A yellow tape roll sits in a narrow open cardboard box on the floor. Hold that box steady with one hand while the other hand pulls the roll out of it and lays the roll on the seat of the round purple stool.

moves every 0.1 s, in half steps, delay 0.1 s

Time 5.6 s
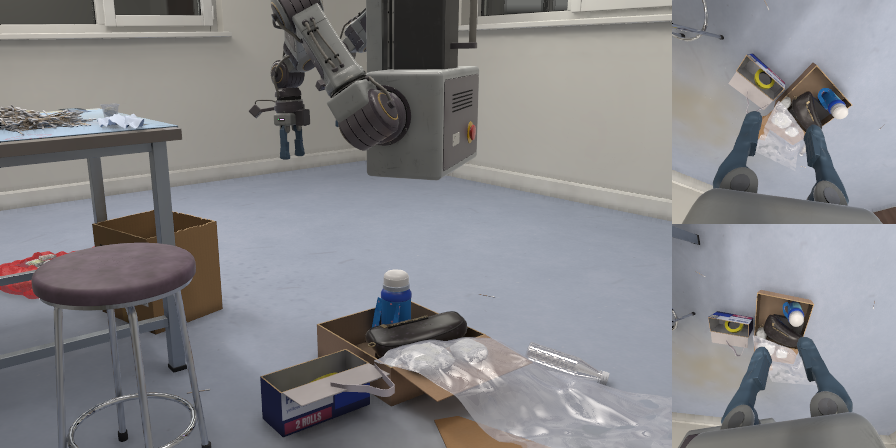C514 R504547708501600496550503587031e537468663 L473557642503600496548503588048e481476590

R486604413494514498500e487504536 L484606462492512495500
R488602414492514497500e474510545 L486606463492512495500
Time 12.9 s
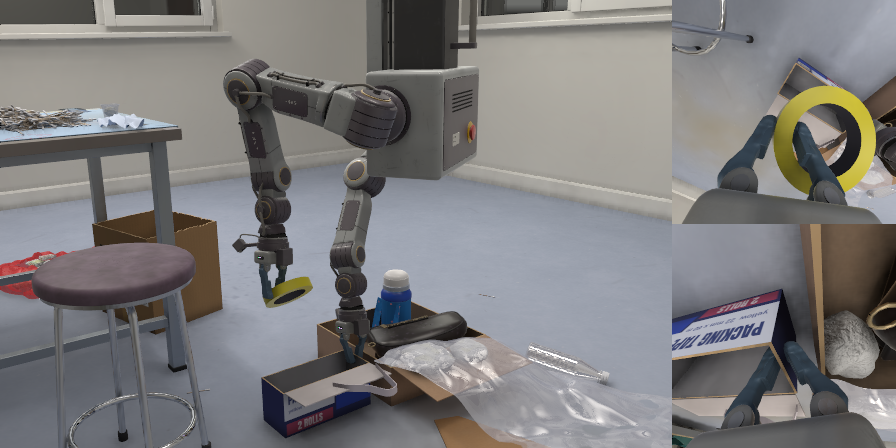C514 R507680624502597476582512556002e516575667 L461623595496598483561516578016e457510594

L429380486521476527500
L426384479521474527500
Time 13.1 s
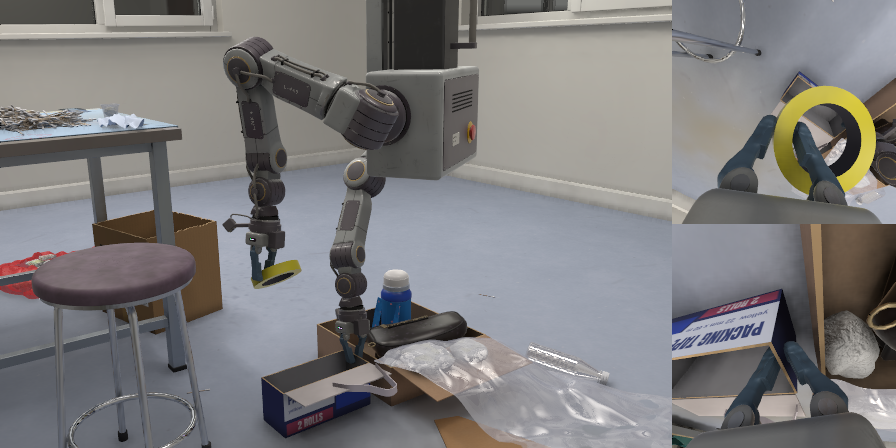C514 R506680624502597476582512556002e516575667 L456613595490599488555516582016e459500588

L422388470522474528500
L417392462521474530500
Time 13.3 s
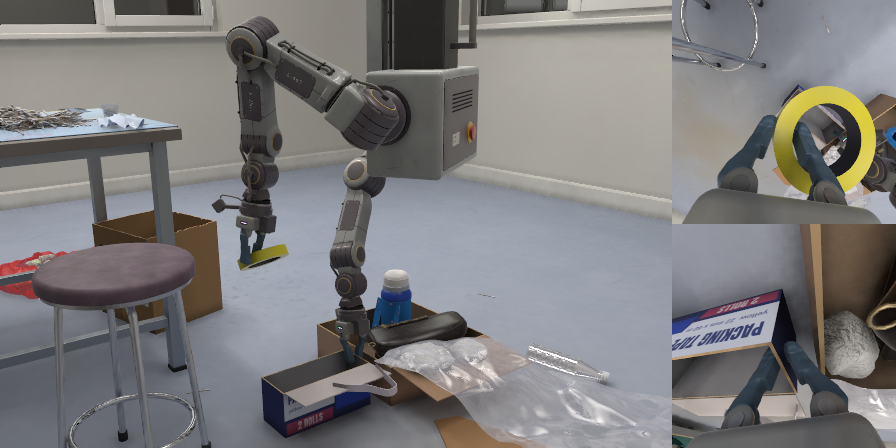C514 R507680624502597476582512556002e516575667 L450603593483598493548514587016e462491580

L414398453521474527500
L410406444517478525500
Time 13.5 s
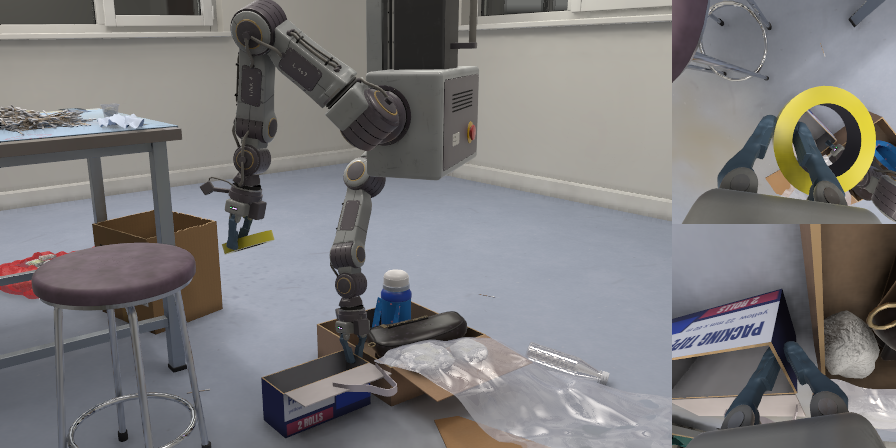C514 R507680624502597476582512556002e516575667 L445596591477597497542513590016e466484572

L408418433515480521500
L407428423513484517500
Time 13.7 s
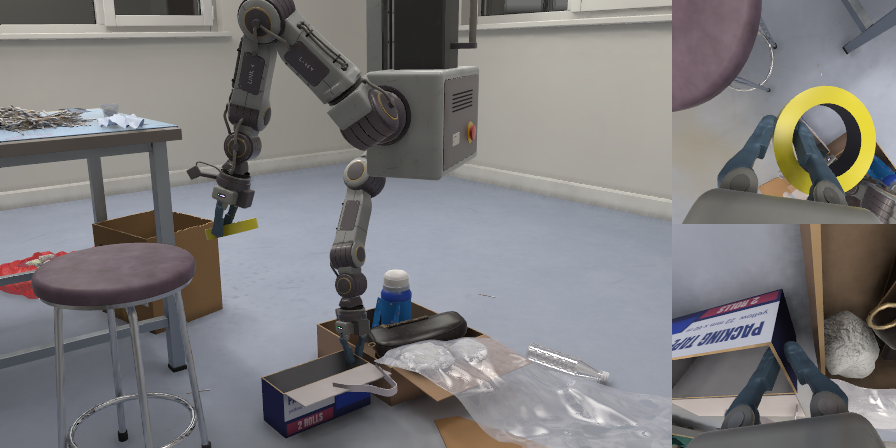C514 R507680624502597476582512556002e516575667 L436586586468595501533510594016e470480563

L408440414511486516500
L408450406509488515500
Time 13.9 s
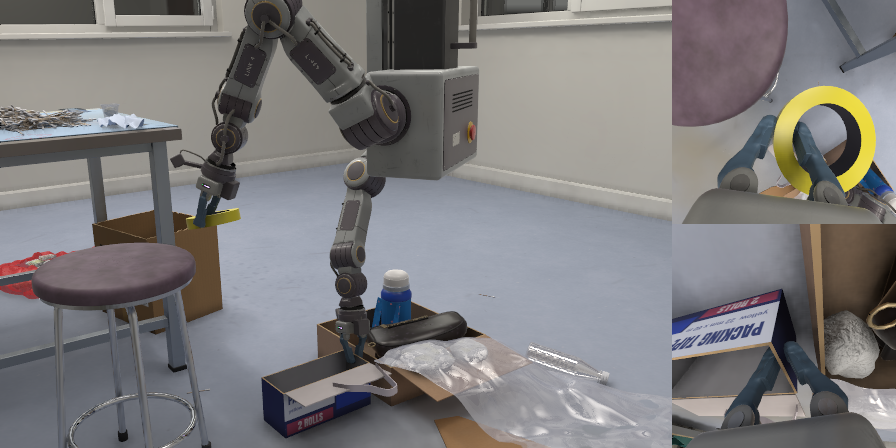C514 R507680624502597476582512556002e516575667 L428579580463593504527507596016e474478556

L409462400509488515500
L412474395509488515500
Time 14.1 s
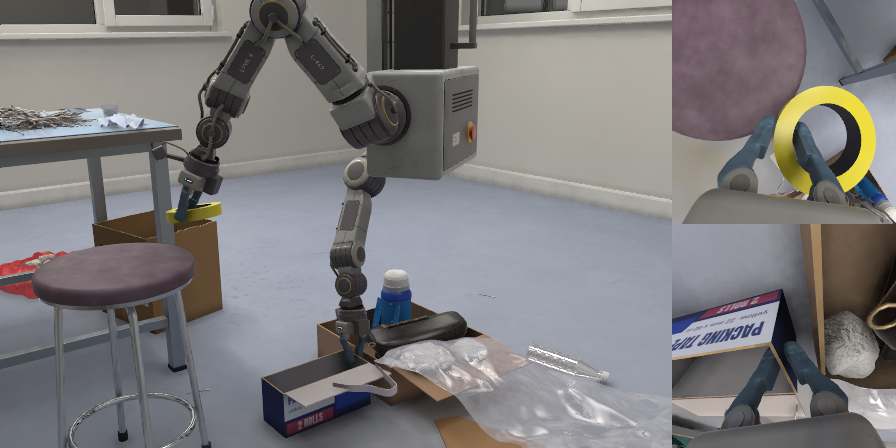C514 R507680624502597476582512556002e516575667 L420575573459591505524505597016e476478550

L413486391509488513500
L415494387509488513500e491542443
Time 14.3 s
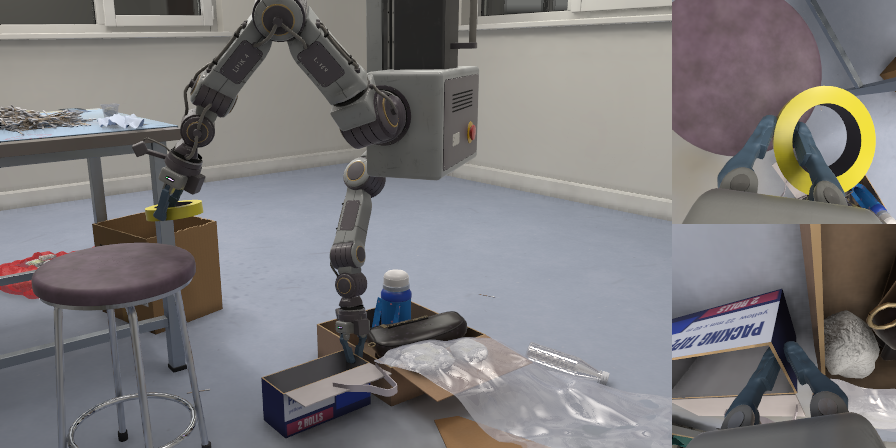C514 R507680624502597476582512556002e516575667 L413572565455589506520503598016e477480544

L419502388507490511500e486548447
L426512392507490511500
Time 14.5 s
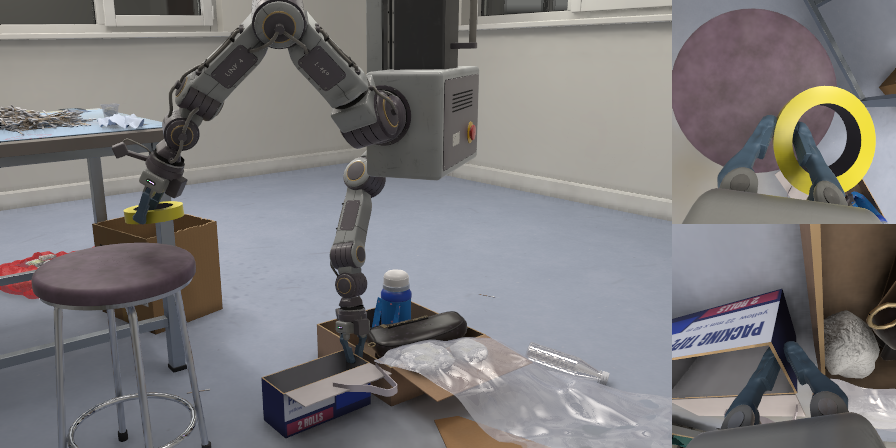C514 R507680624502597476582512556002e516575667 L405572555453588507517501599016e476483540

L442536412505492510500
L461558438
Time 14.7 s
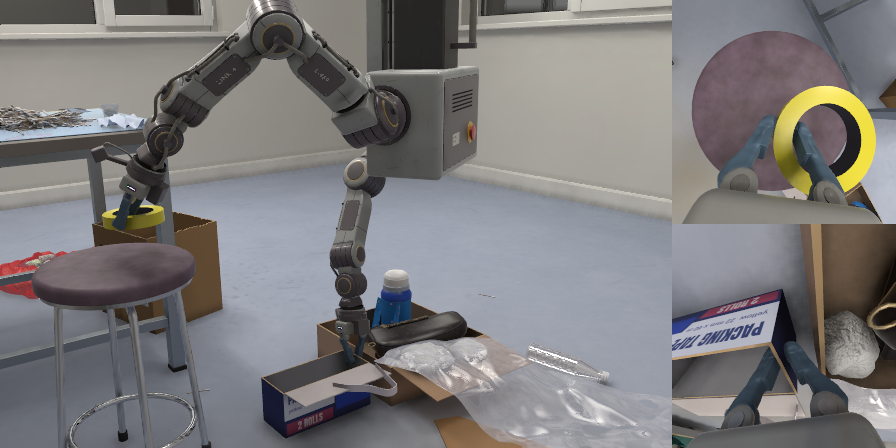C514 R506680624502597476582512556002e516575667 L399572546450586508514499599016e475488535

L479566466501496506500
L490562486
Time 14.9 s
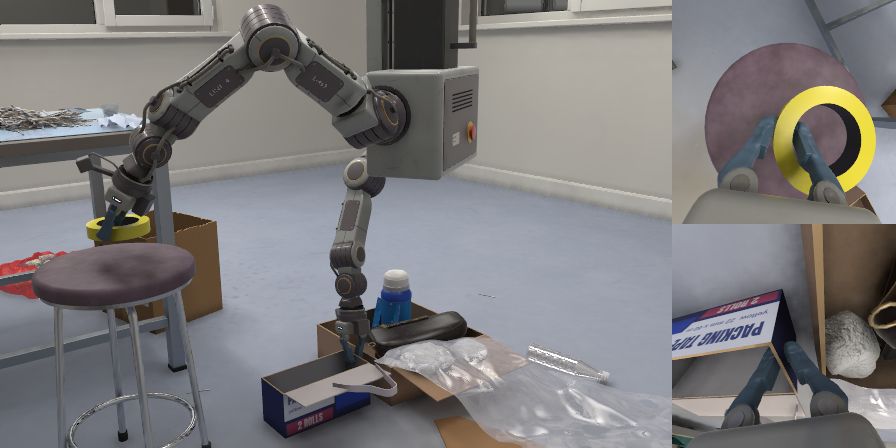C514 R506680624502597476582512556002e516575667 L395576540448585508513498599016e472492533

L498552496
L498540499
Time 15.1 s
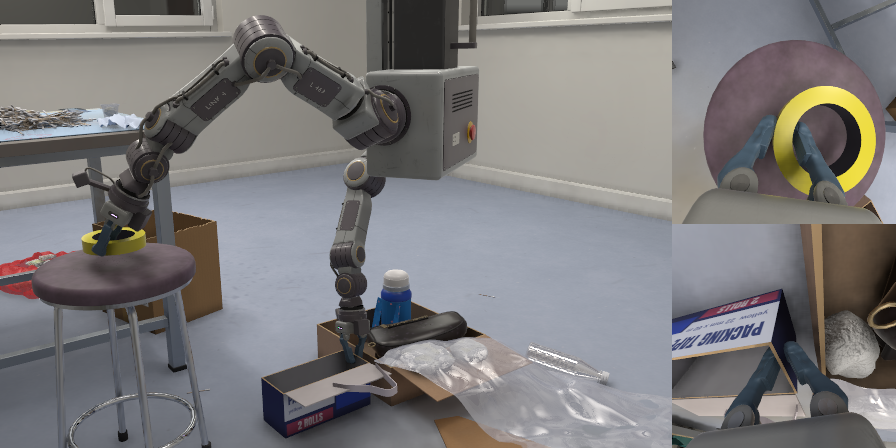C514 R507680624502597476582512556002e516575667 L394582538447584508512498599016e470496532

L500526500
L500512500
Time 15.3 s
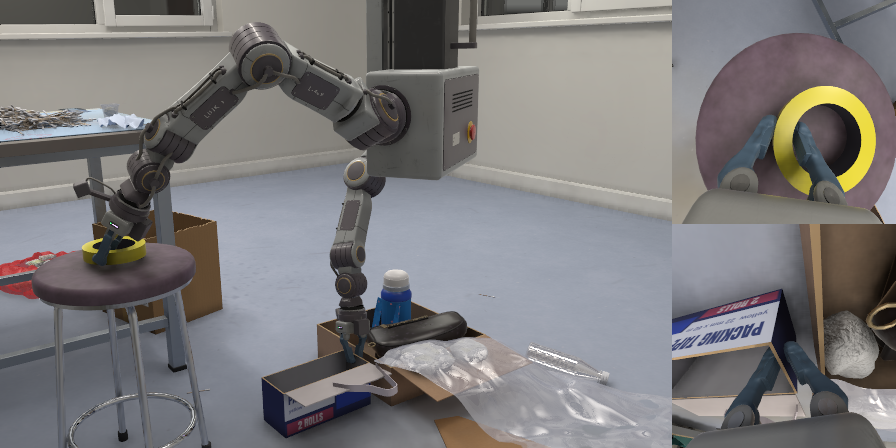C514 R507680624502597476582512556002e516575667 L393585538446584508511498599016e469499532

hold
hold
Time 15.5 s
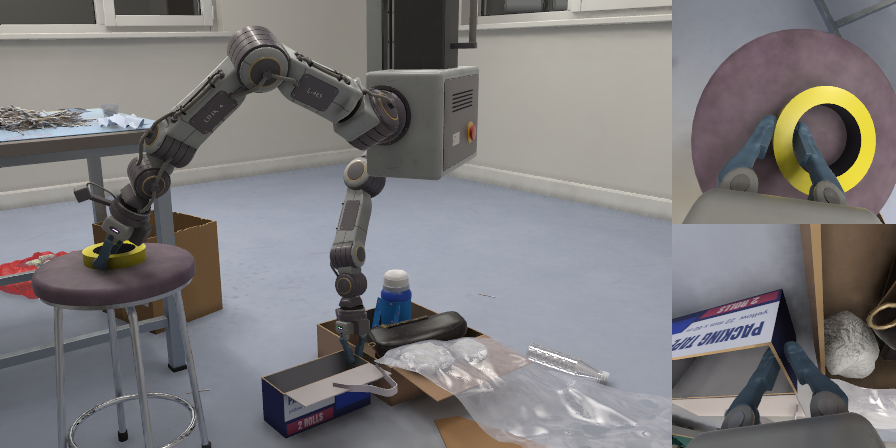C514 R507680624502597476582512556002e516575667 L393587538446584508512498599016e468499532

R500500500499500502517 L500502500500500500524
hold
hold
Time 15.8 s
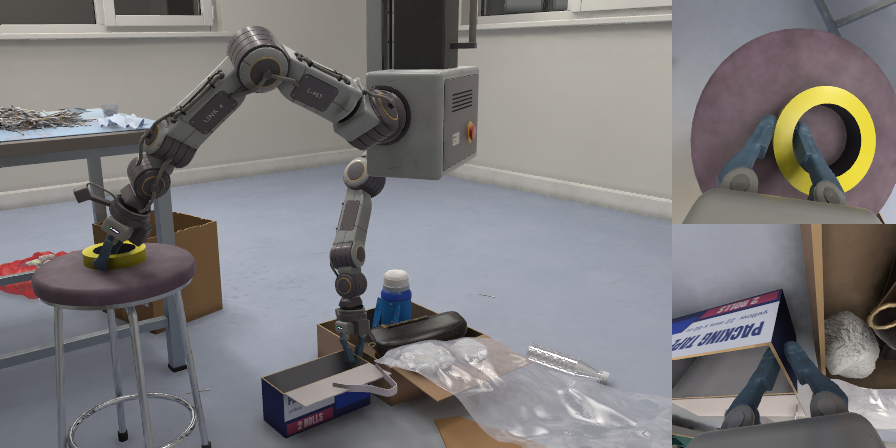C514 R506680624502597476582512556002e516575667 L393587538446584508511498599016e468499532

R500500500500500500500
hold
